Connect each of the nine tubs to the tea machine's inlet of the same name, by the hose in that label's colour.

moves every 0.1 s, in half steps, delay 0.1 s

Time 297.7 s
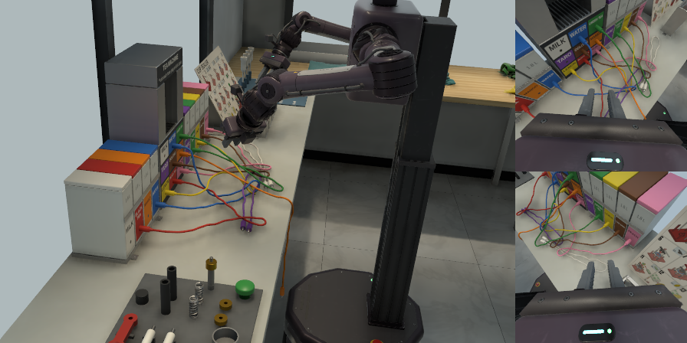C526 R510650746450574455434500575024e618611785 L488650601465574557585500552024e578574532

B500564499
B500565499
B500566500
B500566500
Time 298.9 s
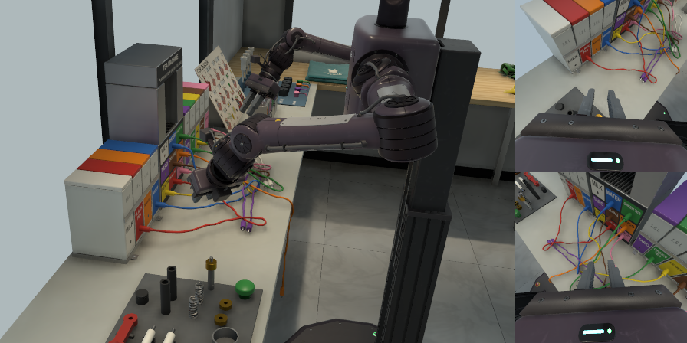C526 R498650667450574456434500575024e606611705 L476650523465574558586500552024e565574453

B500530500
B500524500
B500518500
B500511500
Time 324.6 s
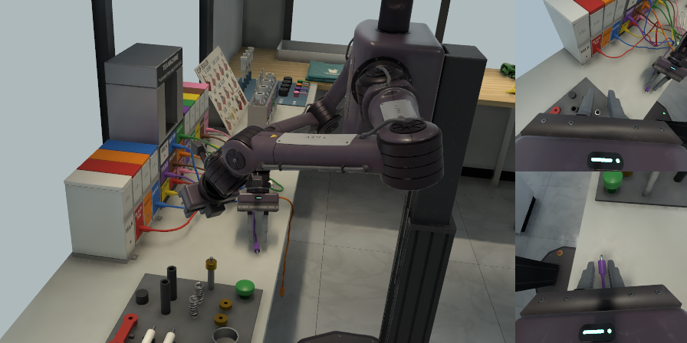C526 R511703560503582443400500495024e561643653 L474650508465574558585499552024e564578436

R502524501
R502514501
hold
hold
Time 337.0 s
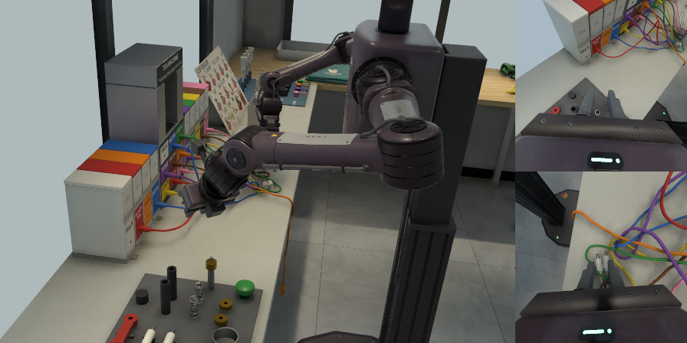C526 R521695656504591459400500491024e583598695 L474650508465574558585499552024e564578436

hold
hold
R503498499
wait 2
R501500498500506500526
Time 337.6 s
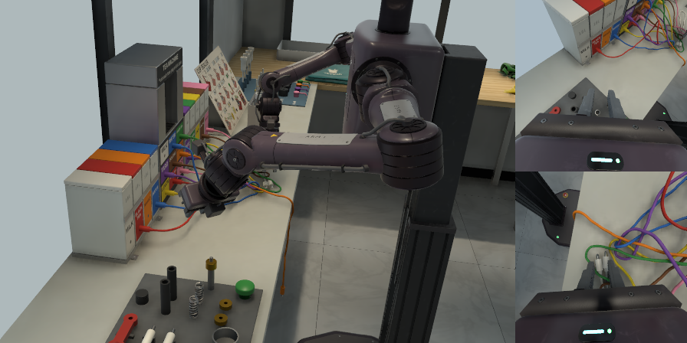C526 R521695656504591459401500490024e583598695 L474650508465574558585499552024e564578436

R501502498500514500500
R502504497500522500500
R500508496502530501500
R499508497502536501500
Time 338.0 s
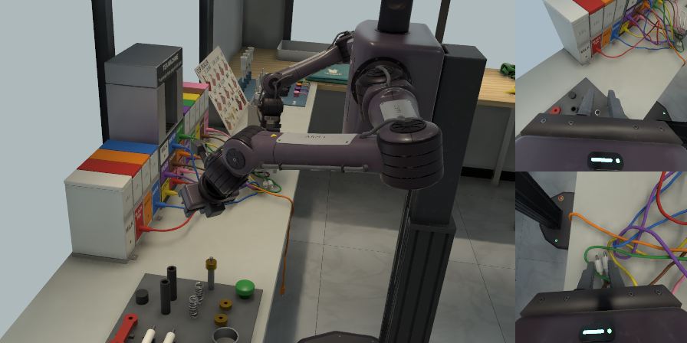C526 R521696656501591459400501500024e585597696 L474650508465574558585499552024e564578436

R500508496500536500500
R500508496500536500500
R499508497500536500500
R499508497499536502500
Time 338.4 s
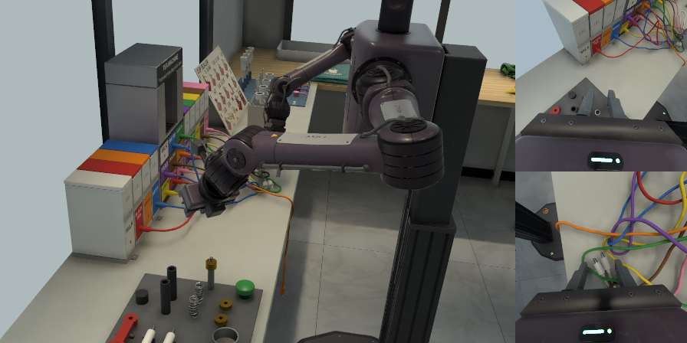C526 R521698655490592461404501527050e589594696 L474650508465574557585499552024e564578436

R502510497499534502500
R502514497502530501500
R501520498502524501500
R501528498500512500500
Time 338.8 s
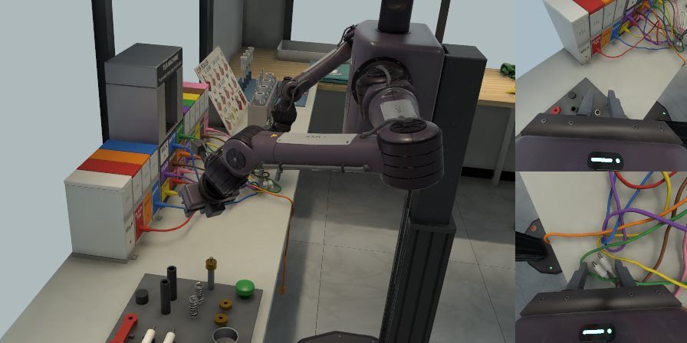C526 R520701654480592465414500550050e591591697 L474650508465574557585499552024e564578436

R503530499
R500522500
R502514501
R503506499500492500500
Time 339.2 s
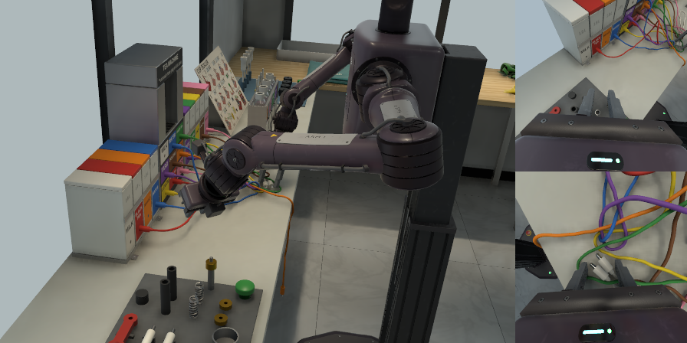C526 R520707654478592466417500555050e591595696 L474650508465574557585499552024e564578436

R503502502500482500500
R501498503500474500500
R502498501500468500500e482510498
R503500502500466500500
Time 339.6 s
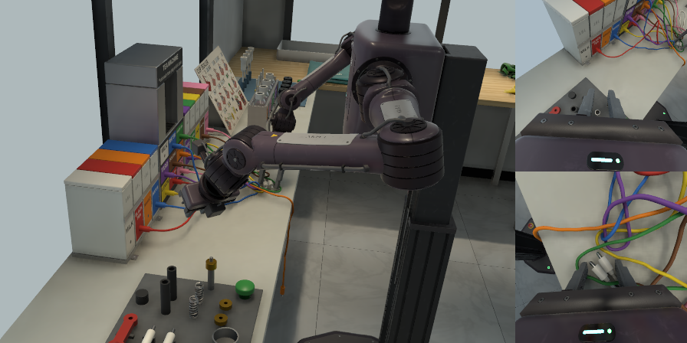C526 R520708654482592464411500545050e589597696 L474650508465574558585499552024e564578436

R502498504500466500500
R503498502500466500500
R503500502500466500500
R505500503500464500500
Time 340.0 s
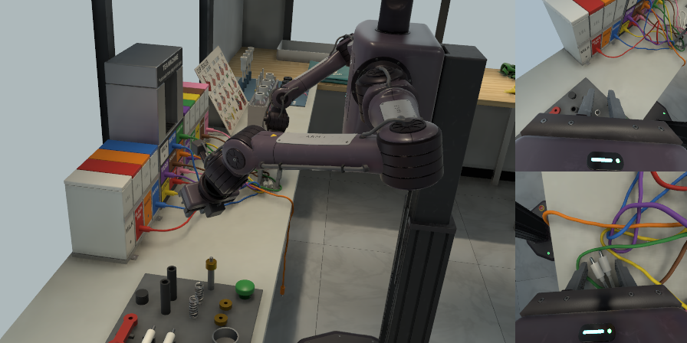C526 R520708655492592461402500520050e585599695 L474650508465574557585499552024e564578436

R505500503500466500500
R503500502500472500500
R503500502500478500500
R502500501500488500500
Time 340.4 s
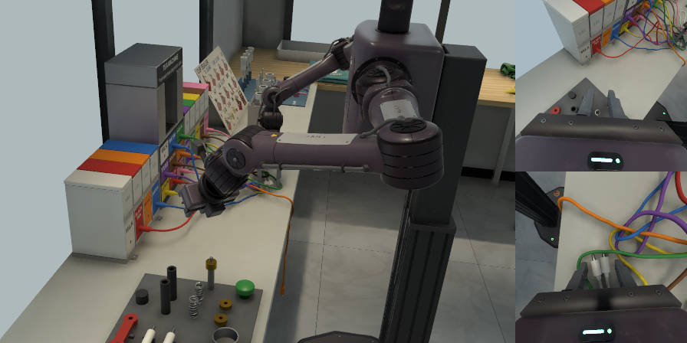C526 R521708656502591460400500496050e581603694 L474650508465574557585499552024e564578436

hold
hold
R501500498500500500460
R501500498500500500460
R501500498500500500460
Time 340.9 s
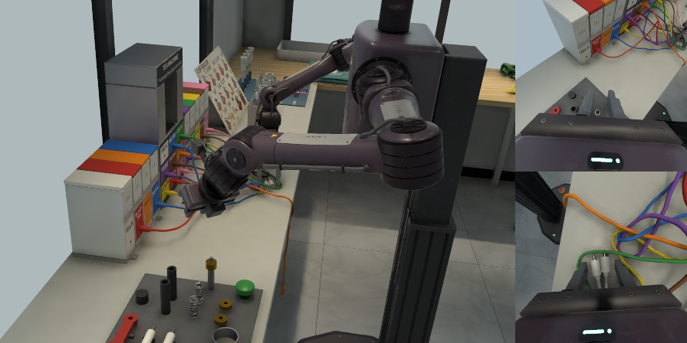C526 R521708656504591460400500491050e580603694 L474650508465574557585499552024e564578436

hold
R503500499500500500461
hold
hold
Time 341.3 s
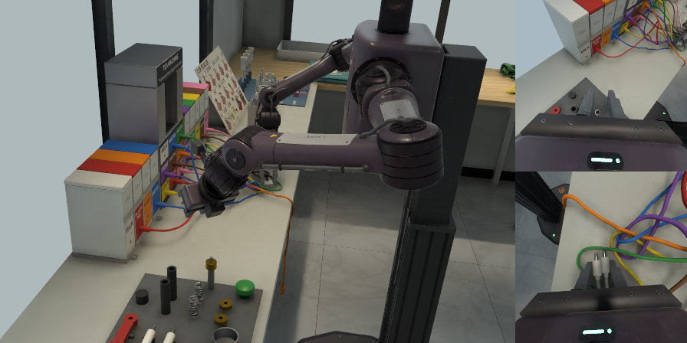C526 R521708656504591460400500491030e580603693 L474650508465574558585499552024e564578436

hold
hold
hold
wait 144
R501490503496500500500
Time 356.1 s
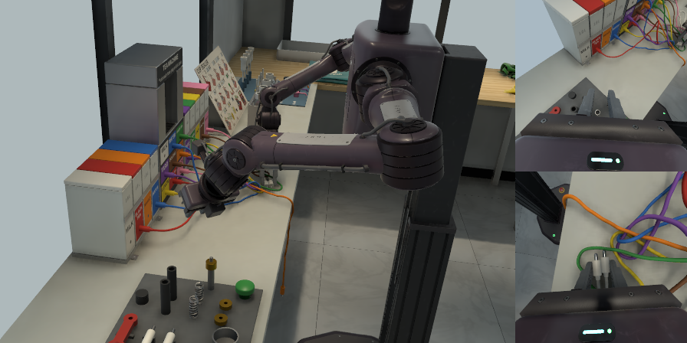C526 R521708656504591460400500491030e580603694 L474650508465574558585499552024e564578436

R501480506491500499500
R500464507484500499500
R500452507478502498500
R503444507475500499500
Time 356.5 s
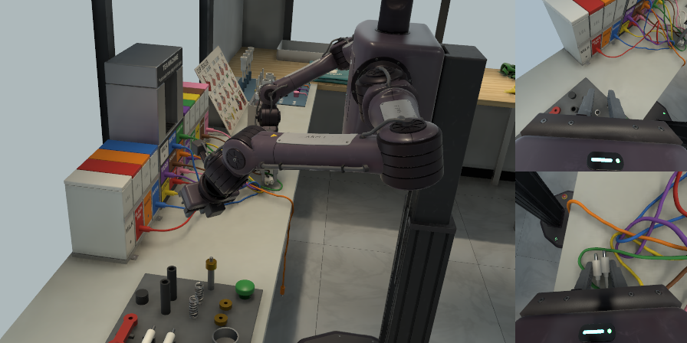C526 R521704657504588453400500491030e581602694 L474650508465574558585499552024e564578436

R503440502475500499500
R503442499476500497500
R506446499478500498500
R506458499484500499500
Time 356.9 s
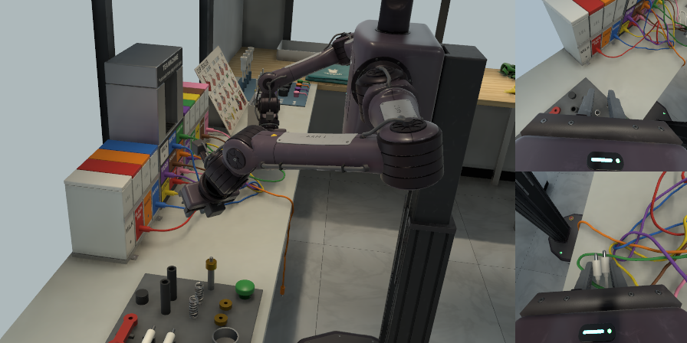C526 R521691658506578438400500491030e582598695 L474650508465574557585499552024e564578436

R503472499489500498500
hold
R501496498
hold
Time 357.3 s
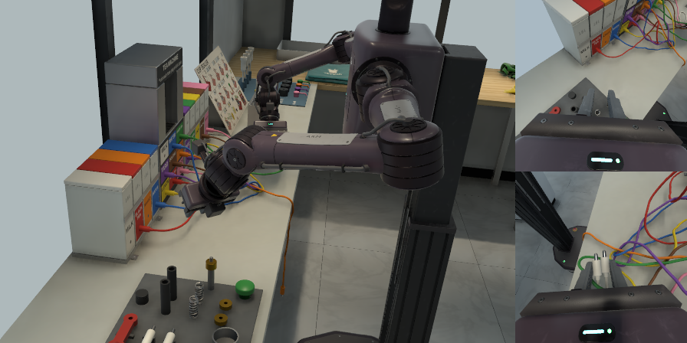C526 R522685658506572431400500491030e582597695 L474650508465574557585499552024e564578436

R503498499
hold
hold
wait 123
R502498485502502501500
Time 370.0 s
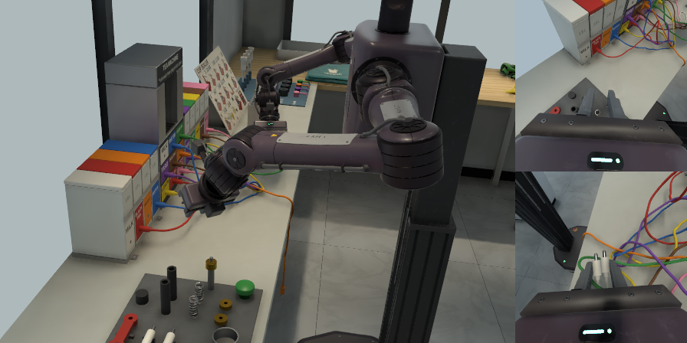C526 R522685658507572431400501491030e582597695 L474650508465574557585499552024e564578436

R503500469503504502500
R504500448506506501500
R504498432506508501500
R504498420508508502500
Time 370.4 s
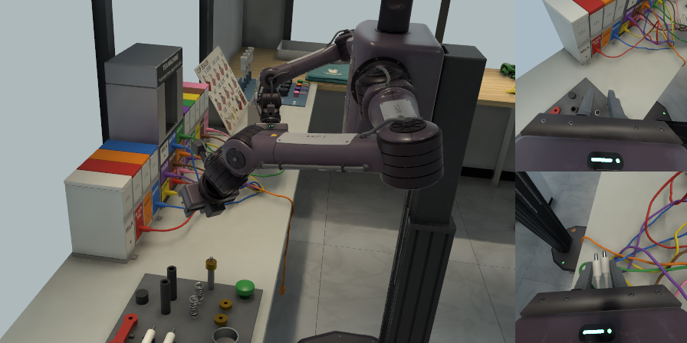C526 R522685651504574433400500494030e584596696 L474650509465574557585499552024e564578436

R502500417509510501500
R500504416509510501500
R497508414509510501500
R494512411510512499500
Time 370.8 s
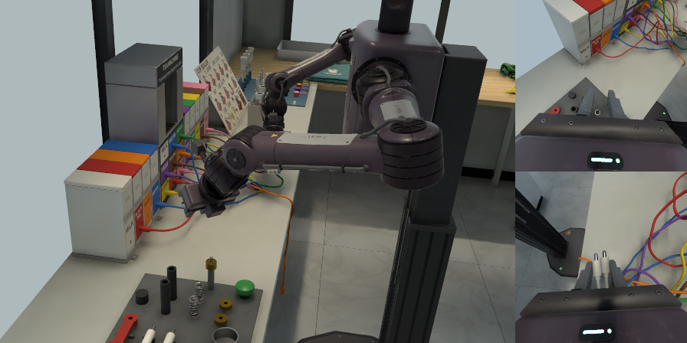C526 R522686633499578438400500501030e586596696 L474650508465574558585499552024e564578436

R491514408512512500500
R488516406512512500500e462552481
R487518407510514499500
R487518407510514499500
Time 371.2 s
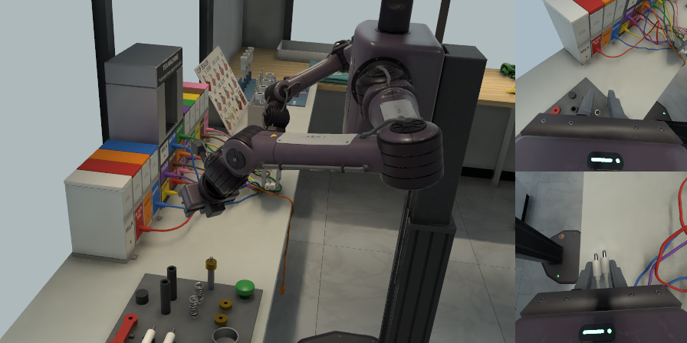C526 R520689613494583445400500510030e580606693 L474650508465574557585499552024e564578436

R486520409510512499500
R482518411510514499500
R476518413510516499500
R471516417508518498500
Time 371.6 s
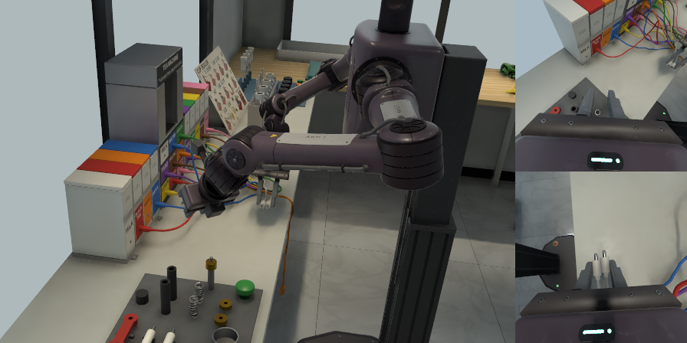C526 R516694593490587452402500520030e569620683 L474650508465574557585499552024e564578436

R465516420506522499500
R462514425506522499500
R459514425506522499500
R460514428506522499500
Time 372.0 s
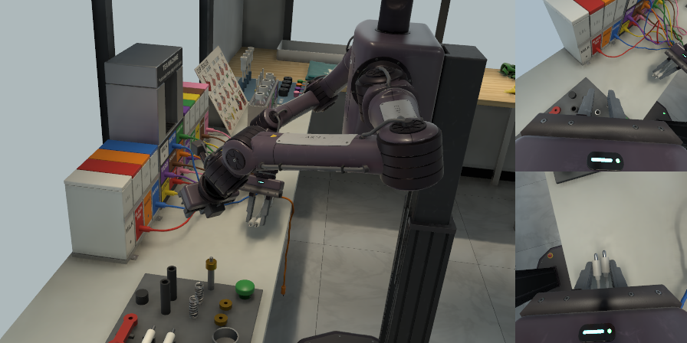C526 R508698574484590459406500535030e558632668 L474650508465574558585499552024e564578436

R462514432503522499500
R466516441503518499500
R470520449503514499500
R476522459500510500500
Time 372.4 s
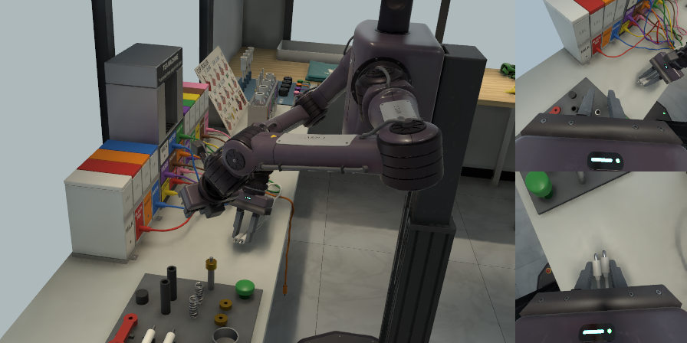C526 R499701559480591465413500549030e549638652 L474650508465574558585499552024e564578436

R481522470500506500500e481502467
R488518481500504500500
R494512487
hold
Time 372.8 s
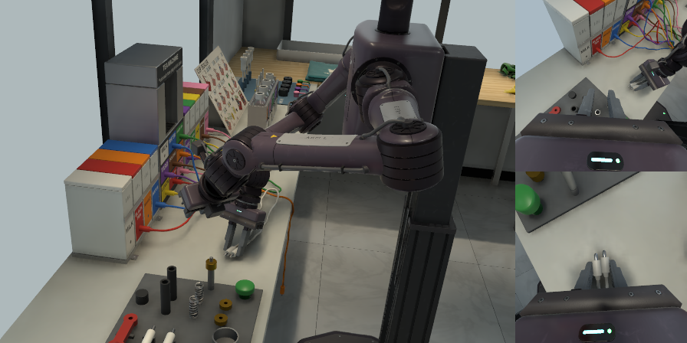C526 R495707552478592467416500554030e545639644 L474650508465574558585499552024e564578436

R502500501499500502500
hold
hold
R502498501
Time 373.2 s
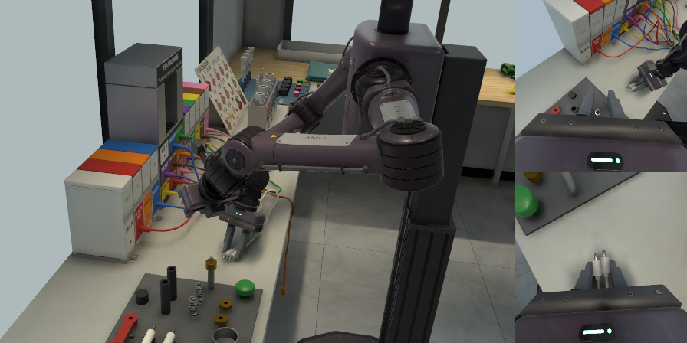C526 R494707551478591466416500554030e545639643 L474650508465574558585499552024e564578436

hold
hold
hold
hold
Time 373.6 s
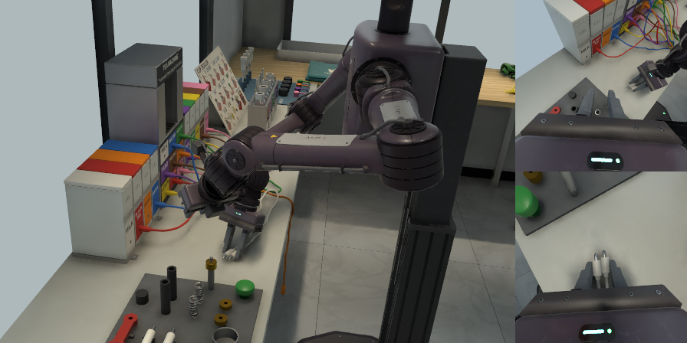C526 R494707551478591466416500554030e545639643 L474650508465574558585499552024e564578436

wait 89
R502500501500500500510
hold
R502498501
hold
hold
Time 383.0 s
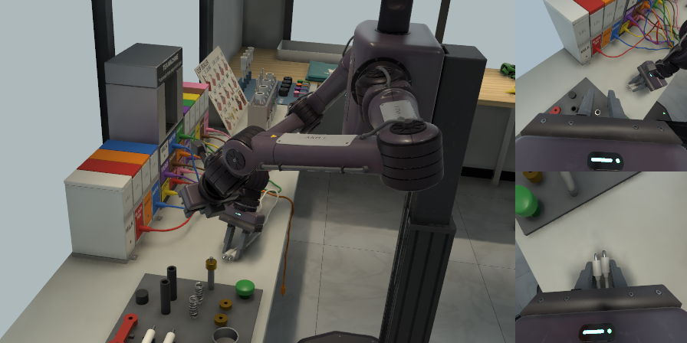C526 R494708551478592466416500554036e545639643 L474650508465574558585499552024e564578436

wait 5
R503498502
hold
hold
hold
R503486502500500500484
R504470500
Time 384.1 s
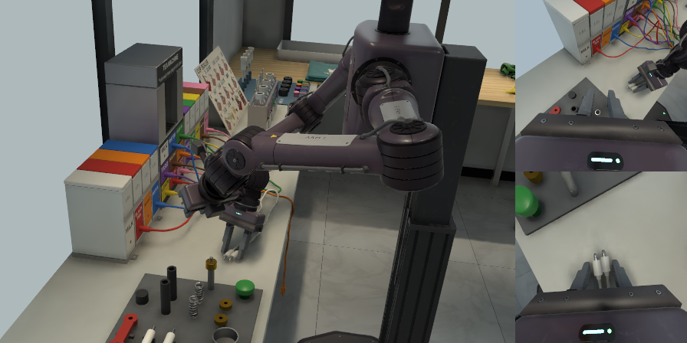C526 R494707551478592466416500554040e545639643 L474650508465574558585499552024e564578436

R502446501499500502500
R499426502495500504500
R497422505488500509500
R494436506481498512500
